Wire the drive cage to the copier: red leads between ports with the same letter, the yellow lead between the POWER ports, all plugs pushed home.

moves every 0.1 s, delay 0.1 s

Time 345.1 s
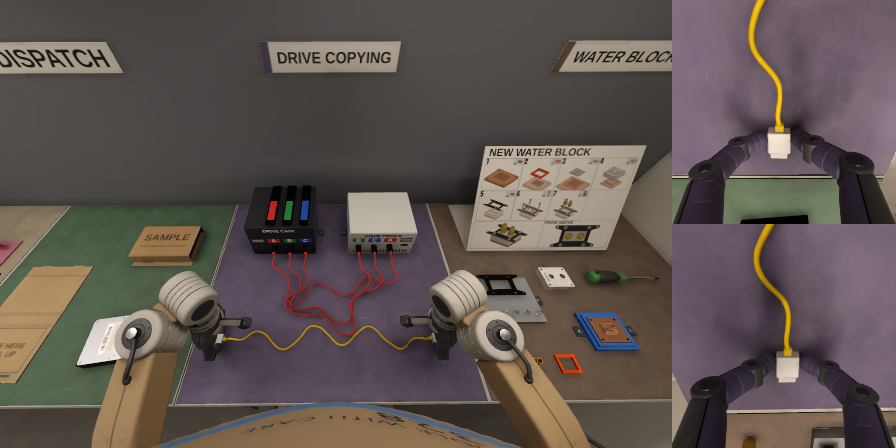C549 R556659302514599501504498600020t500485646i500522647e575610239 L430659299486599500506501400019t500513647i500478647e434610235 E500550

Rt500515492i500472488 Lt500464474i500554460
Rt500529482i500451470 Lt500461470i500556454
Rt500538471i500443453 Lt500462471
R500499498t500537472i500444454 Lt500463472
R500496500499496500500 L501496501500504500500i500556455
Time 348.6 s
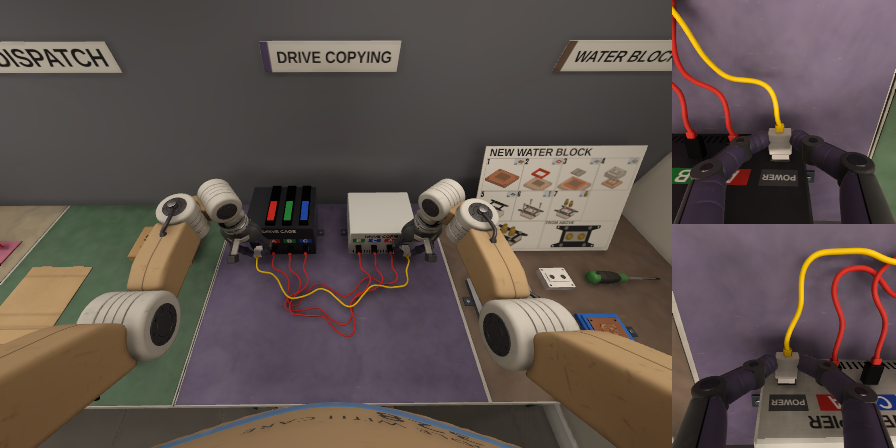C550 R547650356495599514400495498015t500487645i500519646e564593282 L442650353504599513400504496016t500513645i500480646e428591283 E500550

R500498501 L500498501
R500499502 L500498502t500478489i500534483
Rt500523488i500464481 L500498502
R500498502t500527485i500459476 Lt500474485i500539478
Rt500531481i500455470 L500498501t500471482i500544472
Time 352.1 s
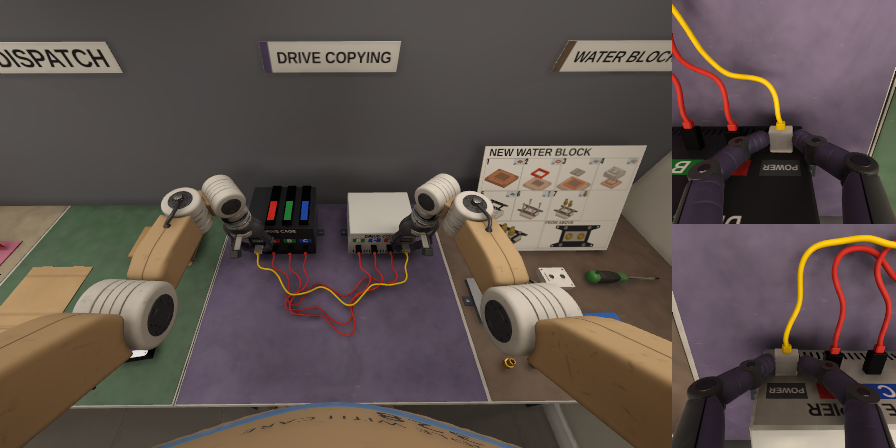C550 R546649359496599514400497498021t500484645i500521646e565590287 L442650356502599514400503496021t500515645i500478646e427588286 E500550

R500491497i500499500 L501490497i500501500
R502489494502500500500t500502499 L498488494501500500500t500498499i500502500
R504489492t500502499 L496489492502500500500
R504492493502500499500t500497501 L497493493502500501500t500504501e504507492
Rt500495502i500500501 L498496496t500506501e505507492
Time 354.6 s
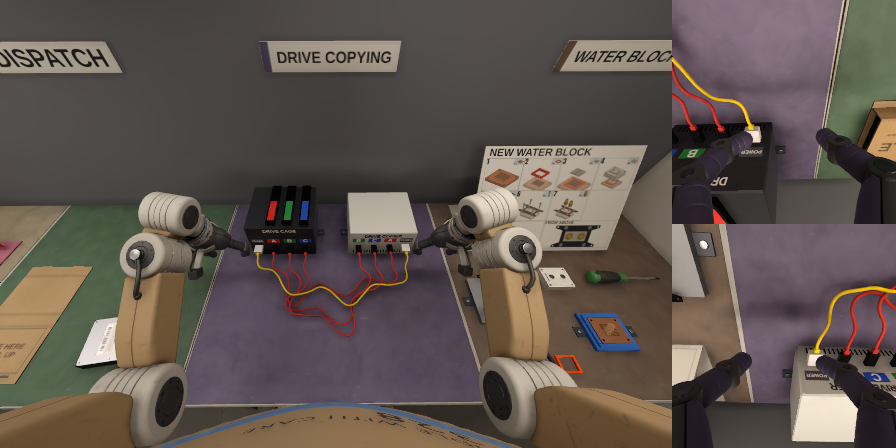C550 R559634345498595531400499498060t500461646i500538647e563603265 L430635341501595531400501498059t500538646i500463646e433604262 E500550

R506494493e504503492 L494494493502500501500
R503496497 L497496497
hold
hold
hold
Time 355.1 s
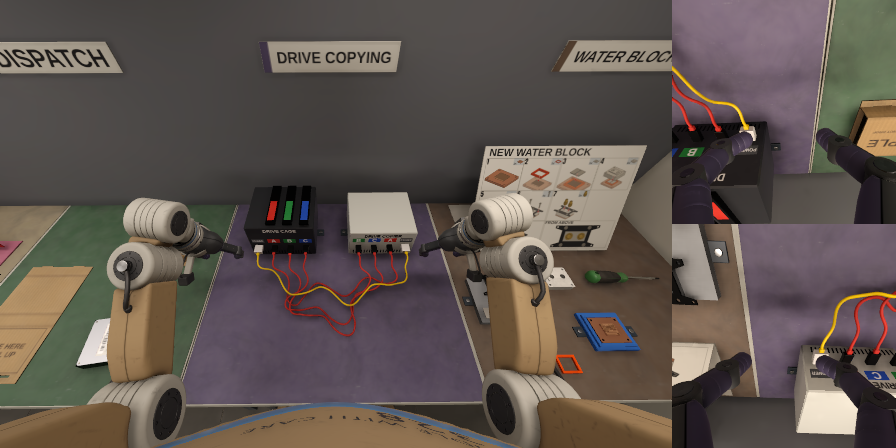C550 R561632343499594534400500498060t500461646i500538647e563605262 L428633339500594533400500498059t500538646i500463646e433606258 E500550

R500499499501500500500
hold
hold
hold
hold
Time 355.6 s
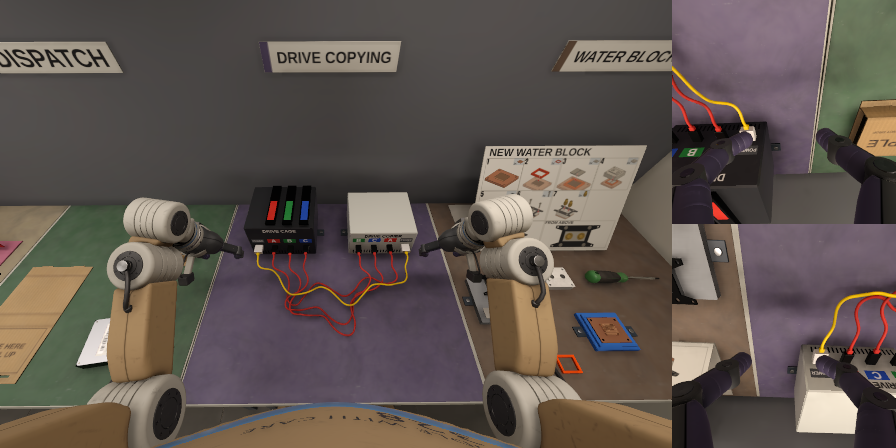C549 R561632343499594534400500498060t500461646i500538647e563605261 L428633339500594533400500498059t500538646i500463646e433606258 E500550

hold
hold
hold
hold
hold
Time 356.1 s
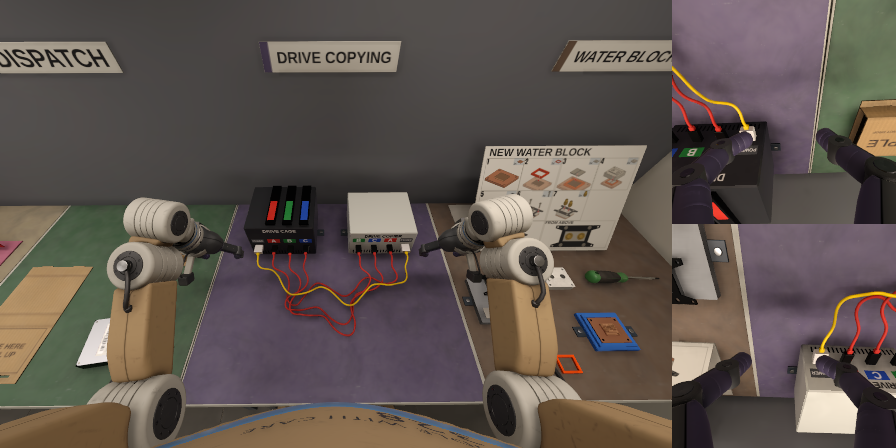C550 R562632343499594534400500498060t500461646i500538647e563605261 L428633339500594533400500498059t500538646i500463646e433606258 E500550

done
